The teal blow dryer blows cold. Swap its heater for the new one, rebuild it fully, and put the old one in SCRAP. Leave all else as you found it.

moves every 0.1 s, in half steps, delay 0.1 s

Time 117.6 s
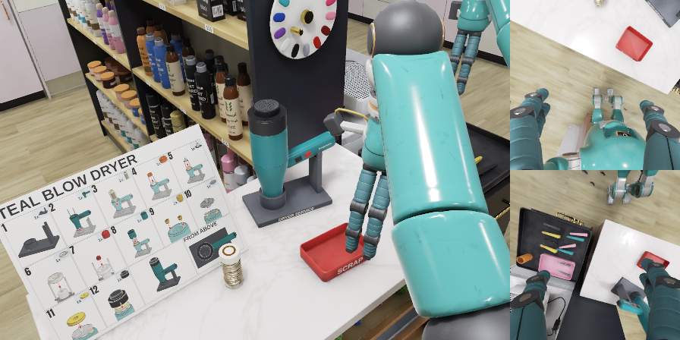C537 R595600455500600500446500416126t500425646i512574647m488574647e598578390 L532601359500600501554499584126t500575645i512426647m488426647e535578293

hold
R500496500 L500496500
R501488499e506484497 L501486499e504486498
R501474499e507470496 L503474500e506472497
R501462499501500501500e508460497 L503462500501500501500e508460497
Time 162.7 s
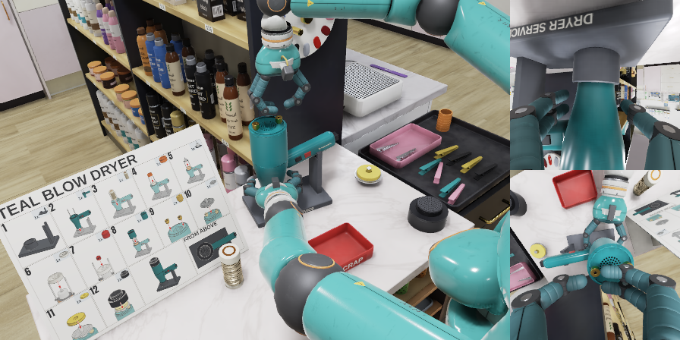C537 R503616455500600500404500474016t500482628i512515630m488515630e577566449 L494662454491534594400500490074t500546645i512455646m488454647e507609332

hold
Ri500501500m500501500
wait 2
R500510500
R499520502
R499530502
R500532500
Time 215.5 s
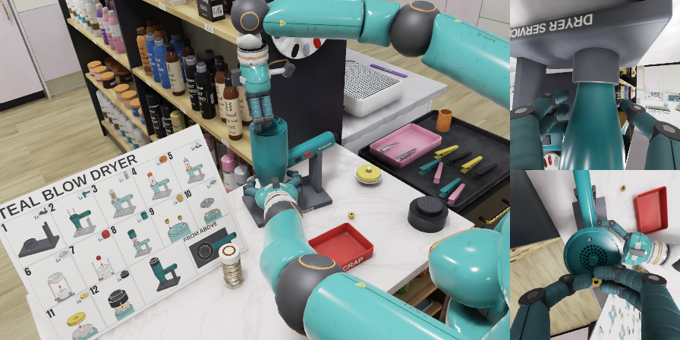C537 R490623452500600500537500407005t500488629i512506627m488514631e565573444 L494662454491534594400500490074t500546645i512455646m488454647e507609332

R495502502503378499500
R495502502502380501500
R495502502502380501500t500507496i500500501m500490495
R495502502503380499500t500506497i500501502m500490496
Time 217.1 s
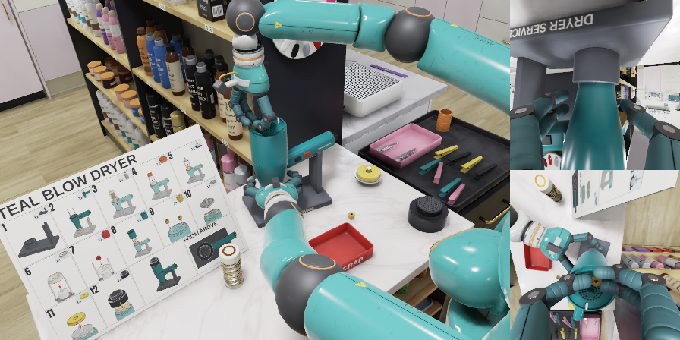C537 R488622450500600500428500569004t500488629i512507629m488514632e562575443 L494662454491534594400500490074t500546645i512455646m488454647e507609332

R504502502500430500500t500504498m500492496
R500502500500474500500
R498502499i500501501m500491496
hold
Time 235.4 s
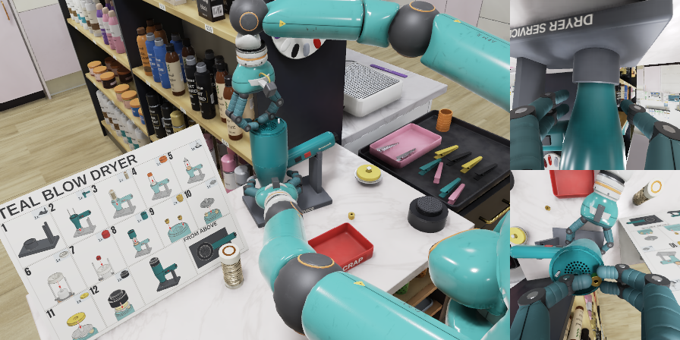C537 R490622450500600500418500442007t500488629i512510629m488513631e565573444 L494662454491534594400500490074t500546645i512455646m488454647e506609332

R502500505503380499500t500508496i500496499m500490496
R500500504503380499500t500508495
R500500506503380499500t500508495m500489495
R500502506501380498500t500509495i500498500
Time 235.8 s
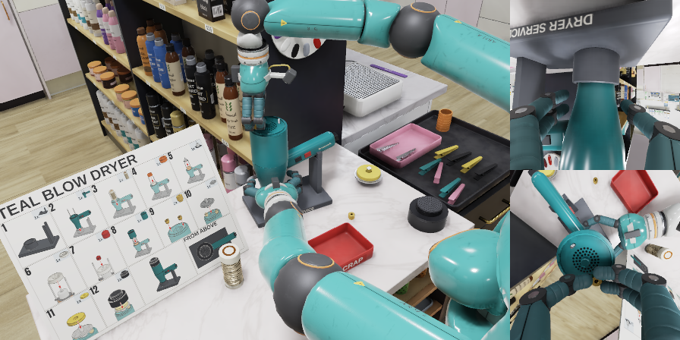C537 R491622452500600500494500400004t500488629i512506627m488514631e565574444 L494662454491534594400500490074t500546645i512455646m488454647e506609332

R498502506501380498500
R496502505502380501500t500507496i500500501m500490496
R496502505502380501500t500506496i500502501m500491496
R496502505503380499500t500504498i500503502m500492497
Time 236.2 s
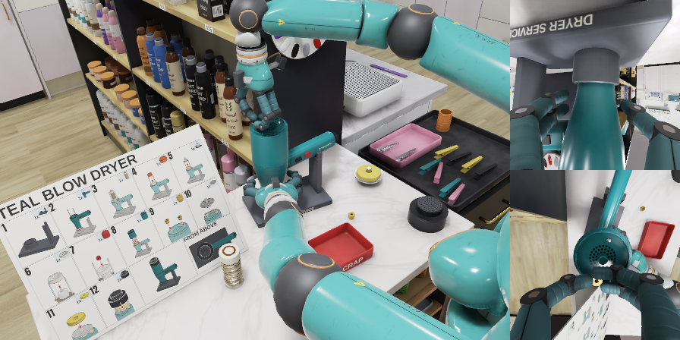C537 R490622452500600500574500432003t500489630i512504627m488514631e564574444 L494662454491534594400500490074t500546645i512455646m488454647e506609332

R495502502503380499500t500503498i500503501m500493497
R494504500502380501500i500503501
R494504500502380501500t500502499m500494498
R494502498503380499500t500504498m500493497
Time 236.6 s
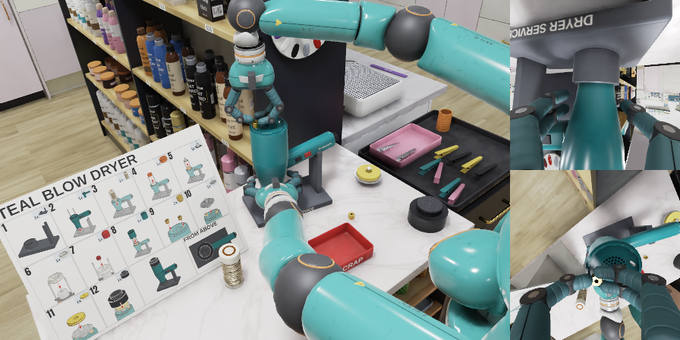C537 R489622453500600500599500515005t500488630i512507629m488514631e563575443 L494662454491534594400500490074t500546645i512455646m488454647e506609332

R494502498503380499500t500506497i500498499m500491496
R497502497502380501500t500507496i500497499m500490496
R498502495502380501500
R498502495503380499500m500490495
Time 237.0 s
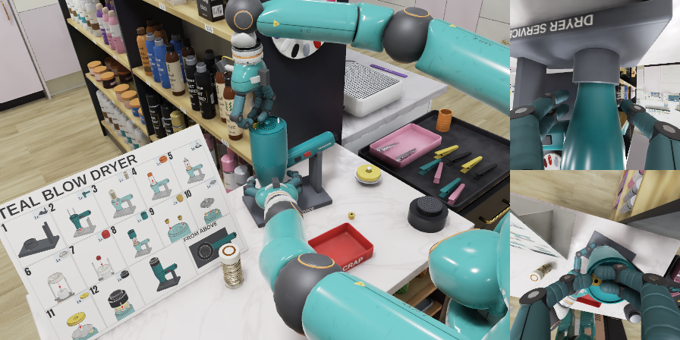C537 R488622452500600500551500586005t500488630i512507628m488513631e562575442 L494662454491534594400500490074t500546645i512455646m488454647e506609332

R500502496501380498500m500491496
R500502496500380500500t500505497i500501500m500492496
R502502494500378500500i500502501
R504502495502378501500t500504498m500493497
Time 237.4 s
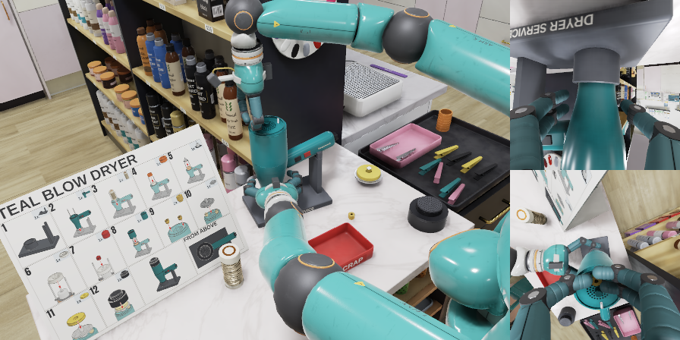C537 R488622451500600500465500594004t500488630i512505628m488513631e562575442 L494662454491534594400500490074t500546645i512455646m488454647e506609332

R503502497503380499500
R504502500503388499500
R503502499500430500500m500492496
R501502498500474500500
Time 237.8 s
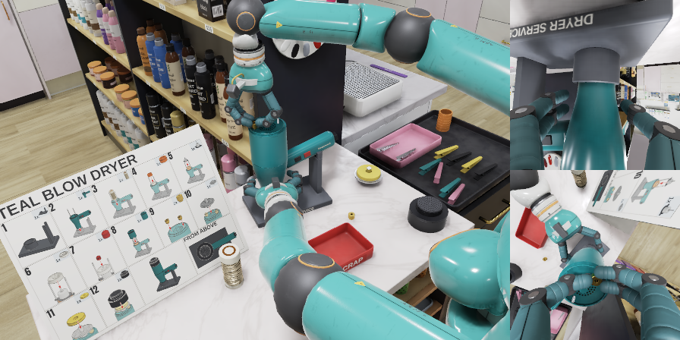C537 R489622450500600501406500533005t500488630i512507629m488513631e563575443 L494662454491534594400500490074t500546645i512455646m488454647e506609332

hold
hold
Rt500503498m500494497
R500502500500510500500t500501499m500498499
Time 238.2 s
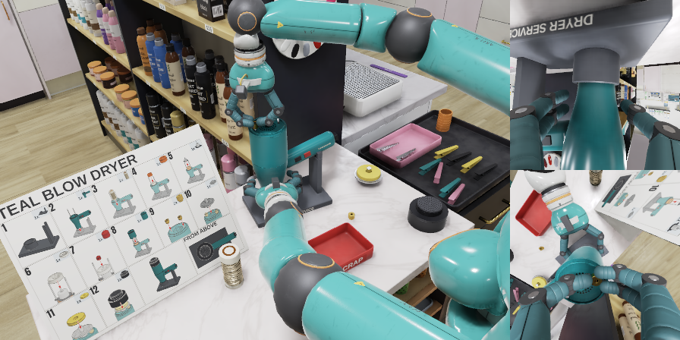C537 R489622450500600500402500521005t500488630i512507629m488513631e563575443 L494662454491534594400500490074t500546645i512455646m488454647e506609332

R497502501498550499500t500499500i500501500m500501500
R495502502497592501500t500498500i500502500m500502500
R493502501497612501500t500496500i500504500m500504500
R494500504500614500500i500504500m500504500
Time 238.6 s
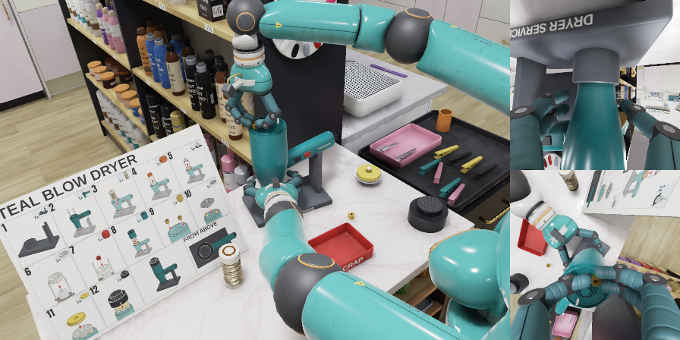C537 R489622450500600500416500554007t500487629i512508629m488514631e563576443 L494662454491534594400500490074t500546645i512455646m488454647e506609332

R496498505500614500500m500501500
R498500506497616501500t500499500i500504501
R500502506497616501500
R500500504498608499500i500503501m500499499
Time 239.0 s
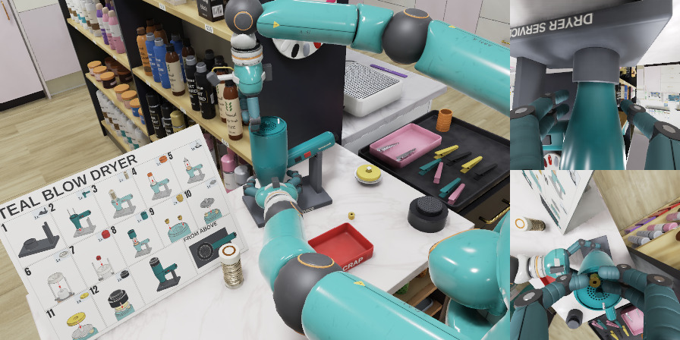C537 R488622451500600500496500600013t500484629i512513629m488517631e562575442 L494662454491534594400500490074t500546645i512455646m488454647e506609332

R501500503500568500500i500502501
R500500500
hold
hold
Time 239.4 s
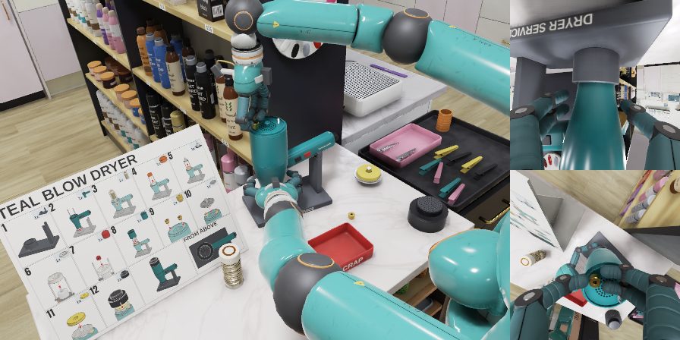C537 R488622452500600500536500593014t500483629i512515630m488516630e562575442 L494662454491534594400500490074t500546645i512455646m488454647e506609332

Rt500505500i500495500m500495500
hold
R500500500500498500500m500495500
R500500500500490500500t500501499i500500499m500499499
R501500498500454500500t500504496i500498498m500496497
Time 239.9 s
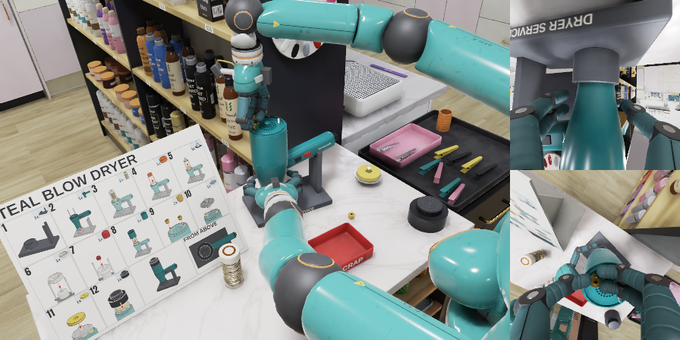C537 R488622452500600500535500594007t500487630i512510630m488513631e562575442 L494662454491534594400500490074t500546645i512455646m488454647e506609332

R500500496500414500500t500508495i500496497m500494496
R500498496503394499500t500507495
R502498494503390499500t500509495i500495498m500491496
R502498494502390501500
